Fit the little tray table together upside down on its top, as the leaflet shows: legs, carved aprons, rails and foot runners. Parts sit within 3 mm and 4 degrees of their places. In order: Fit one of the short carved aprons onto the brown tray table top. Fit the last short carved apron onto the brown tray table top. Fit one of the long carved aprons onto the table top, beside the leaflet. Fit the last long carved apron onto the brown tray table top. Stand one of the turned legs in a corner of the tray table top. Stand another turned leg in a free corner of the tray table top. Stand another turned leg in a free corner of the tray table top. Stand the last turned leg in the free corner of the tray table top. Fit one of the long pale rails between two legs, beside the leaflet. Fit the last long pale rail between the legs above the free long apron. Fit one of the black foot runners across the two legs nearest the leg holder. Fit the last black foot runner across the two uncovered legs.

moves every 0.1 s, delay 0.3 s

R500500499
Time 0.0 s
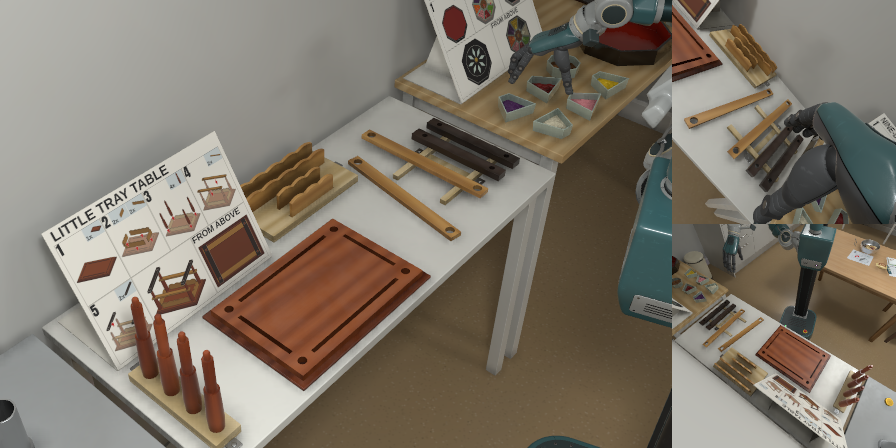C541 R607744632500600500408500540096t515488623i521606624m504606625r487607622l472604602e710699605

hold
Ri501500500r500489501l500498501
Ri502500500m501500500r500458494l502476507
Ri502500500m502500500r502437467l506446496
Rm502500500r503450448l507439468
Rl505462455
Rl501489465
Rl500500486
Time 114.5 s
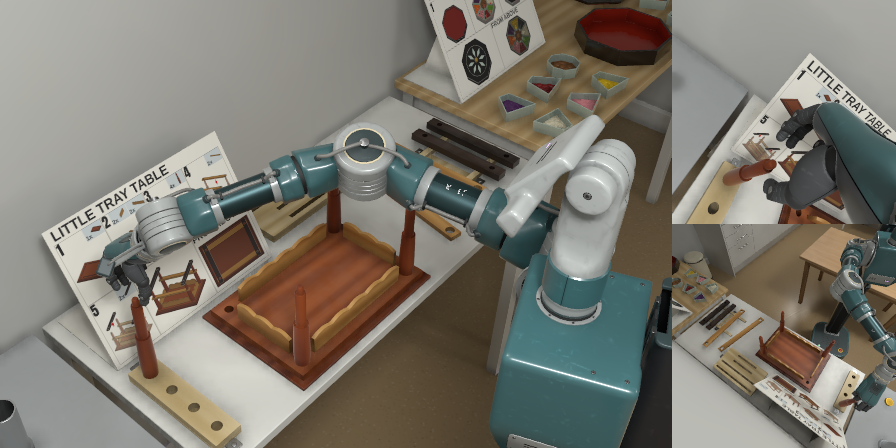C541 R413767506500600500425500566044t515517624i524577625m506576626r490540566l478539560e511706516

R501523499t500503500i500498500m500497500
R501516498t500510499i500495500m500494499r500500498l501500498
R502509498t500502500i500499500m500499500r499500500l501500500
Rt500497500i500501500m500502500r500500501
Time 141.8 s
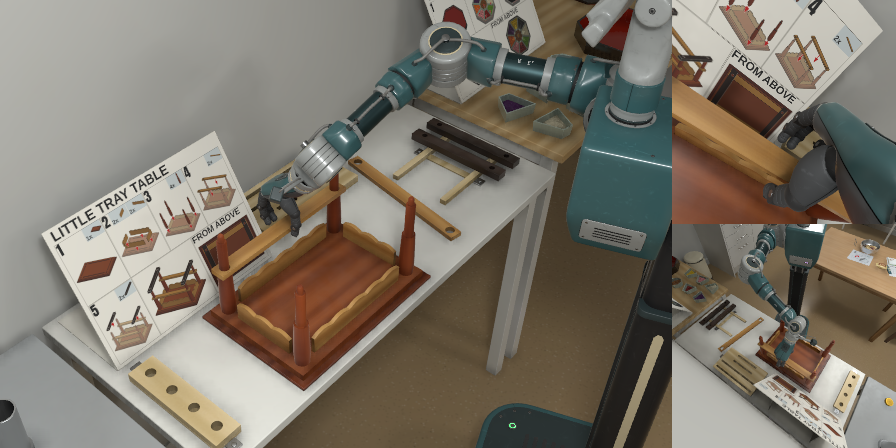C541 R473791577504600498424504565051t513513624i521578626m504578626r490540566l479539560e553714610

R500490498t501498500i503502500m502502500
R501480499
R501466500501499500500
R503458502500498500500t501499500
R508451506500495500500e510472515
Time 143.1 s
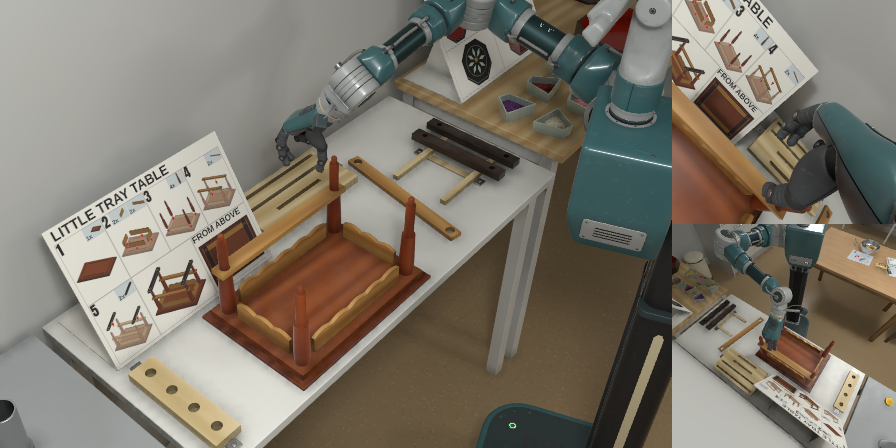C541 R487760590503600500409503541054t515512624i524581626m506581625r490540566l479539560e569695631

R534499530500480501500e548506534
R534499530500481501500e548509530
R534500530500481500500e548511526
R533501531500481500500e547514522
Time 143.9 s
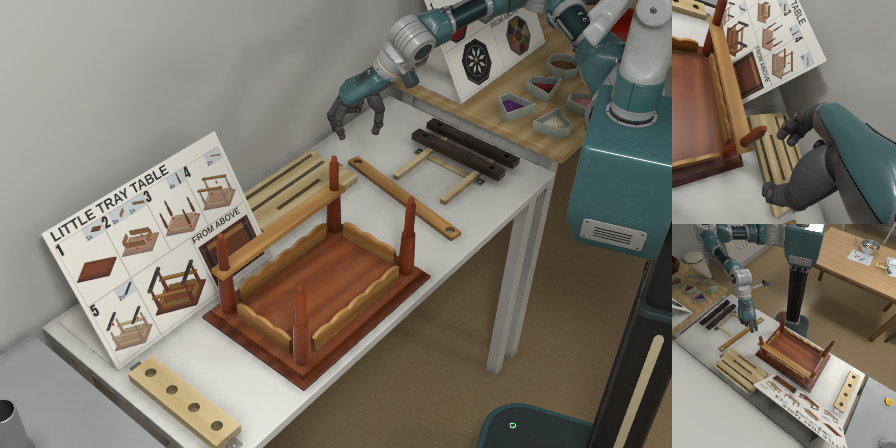C541 R512759614501600501401501490054t515512624i524581626m506581625r490540566l479539560e607700659

R532528530500481500500
R530536526500483500500
R526544523500485500500
R521550518500488500500e510514500
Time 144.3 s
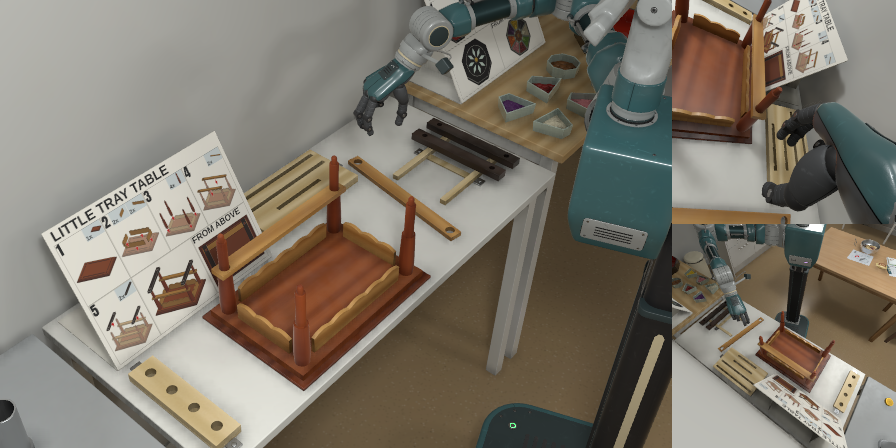C541 R526764627501600500407501463054t515512624i524581626m506581625r490540566l479539560e625708664

R516553513501491500500
R511554508501493501500
R508553505500495500500
R505548503
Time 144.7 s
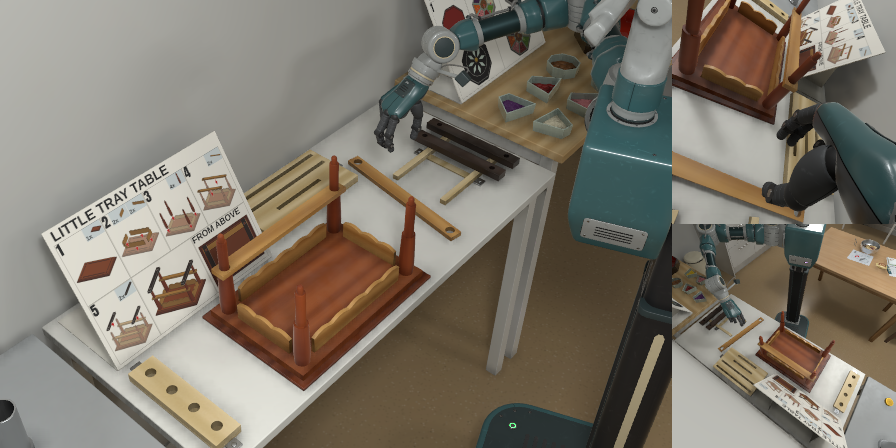C541 R537785637500600500418500443054t515512624i524581626m506581625r490540566l479539560e634715664

R503540501501499500500
R502528499
R501518498e492506499
R500508498e497500500
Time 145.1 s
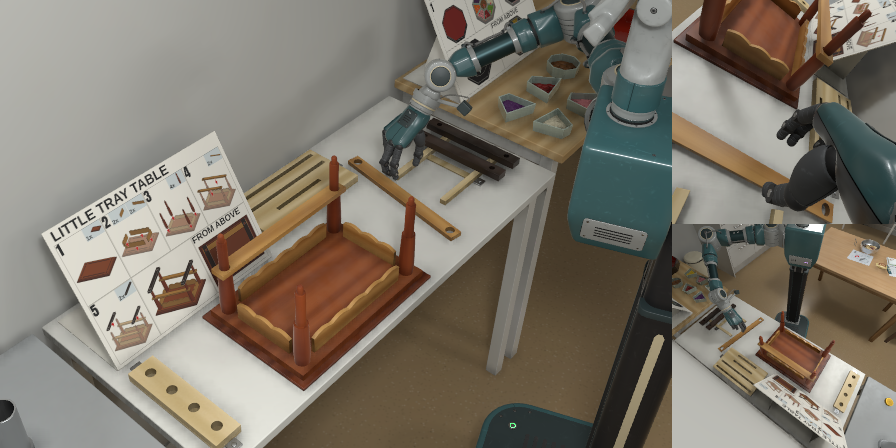C541 R540806640500600500422500438054t515512624i524581626m506581625r490540566l479539560e631722664

hold
R501499499
hold
R501500499t500503500i500497500m500497500
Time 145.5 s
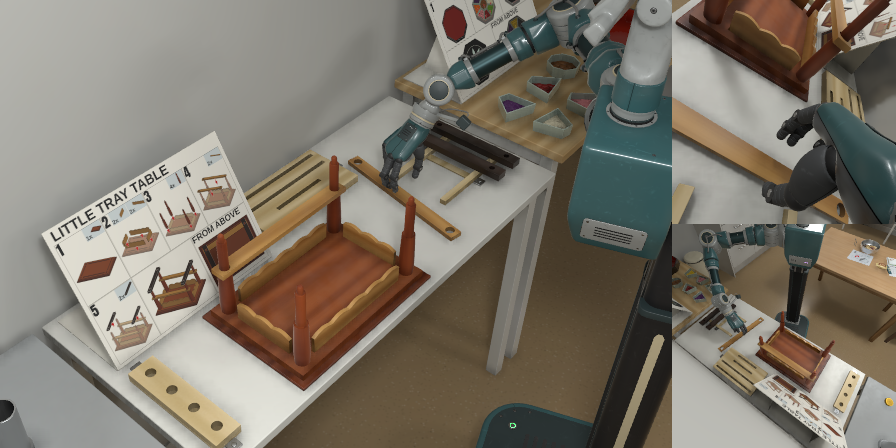C541 R540813640500600500422500438054t515512624i524581626m506581625r490540566l479539560e628724664

R500506499t500505500m500498500r500500499
R499512500t500502500r499500500
R500518499t500506499i499497499m500497499r500500499
R501519499499500500500t500499500i500500499m500499500r500500501
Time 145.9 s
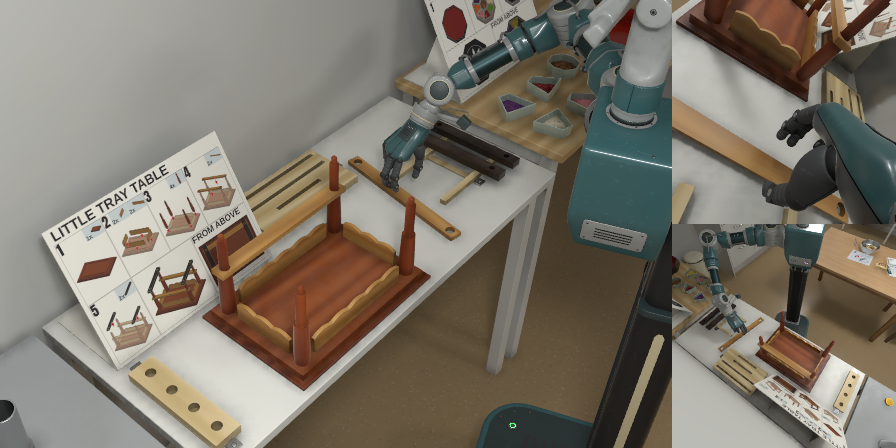C541 R540813640500600500422500438051t515514624i524580626m506580625r490540566l479539560e628724664

R501518499t500499500i500501500r501500500
R500514499
R501508498
Rr499500500
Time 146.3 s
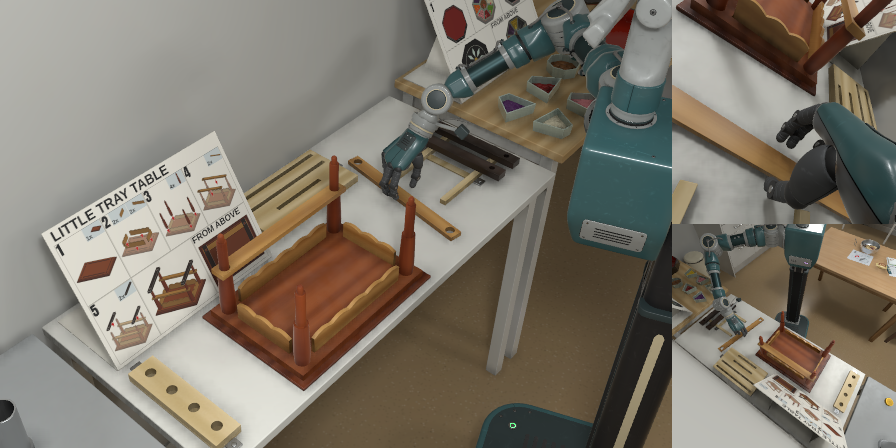C541 R540820640500600499422500438045t515517624i524577625m506578625r490540566l479539560e626727664

hold
hold
Rt501508500i497494500m498495500
Rt501512500i498495500m498496501
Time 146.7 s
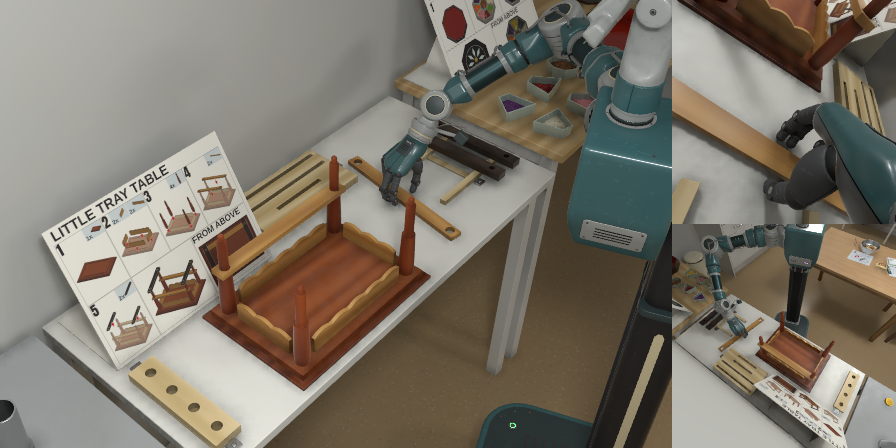C541 R540823640500600499422500438048t515516624i524579626m506578625r491540566l479539560e625730663

Ri498495500m498495501
Ri499495500m499495500
Ri500495500m500494500
Ri500495500m500494499
Rt500503500i500495500m501494499
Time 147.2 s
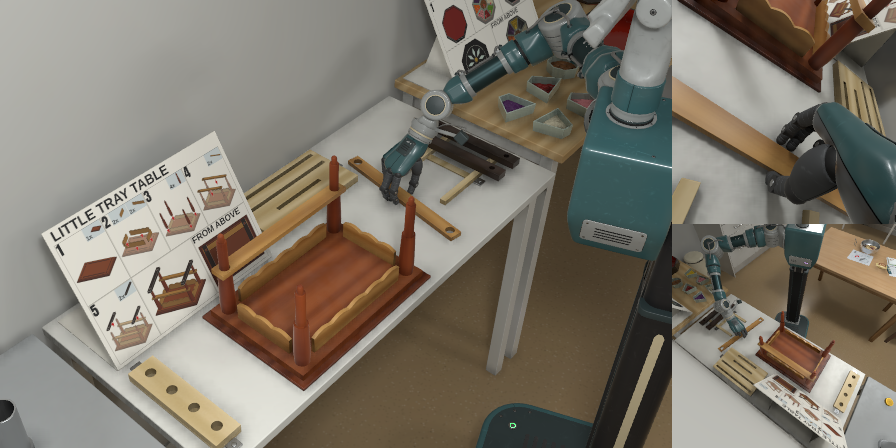C541 R540823640500600499422500438033t516525624i522574626m504574626r490540566l479539560e625730663

Rt501505500i500494500m501494499
Rt501508499i500493499
Rt500509498i499492498
hold
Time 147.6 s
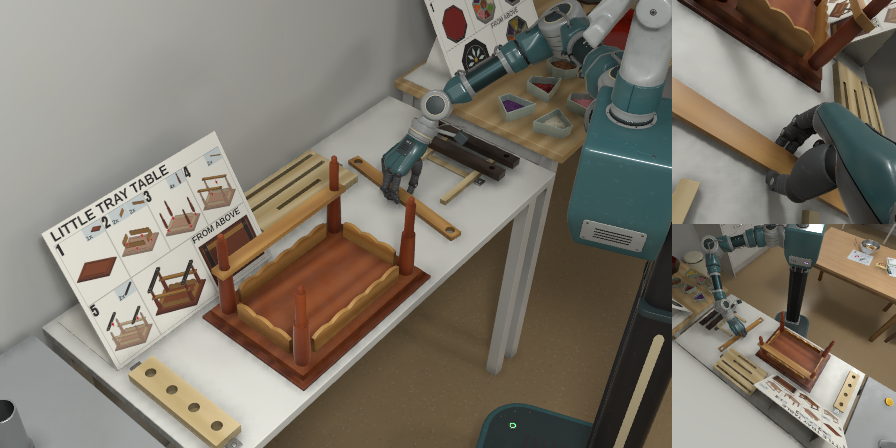C541 R540823640500600499422500438029t516525625i521569626m504569626r490540566l479539560e625730663

hold
R500491499
R500480499
R500467499e508485502
R500458498e510482502
R499450497e513481502
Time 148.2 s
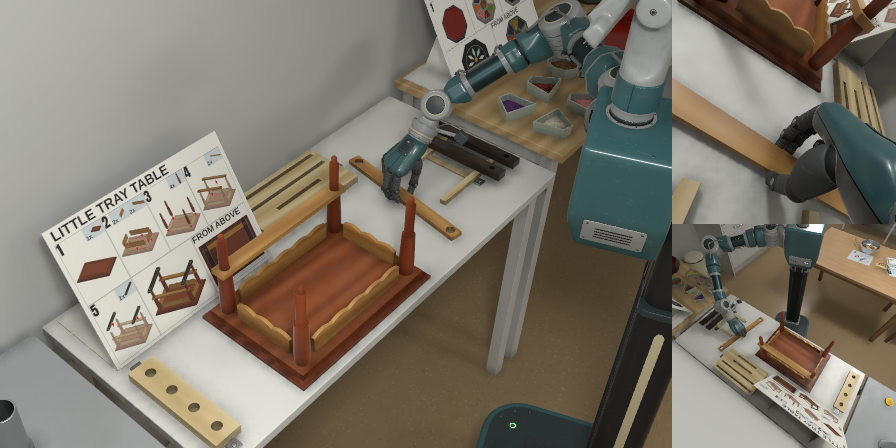C541 R540822640500600499422500437028t516524625i521567626m504568626r490540566l479539560e625729663

R499446495500501500500e515482502
R498444492500503500500
R497444487500505500500
R495446482500507500500
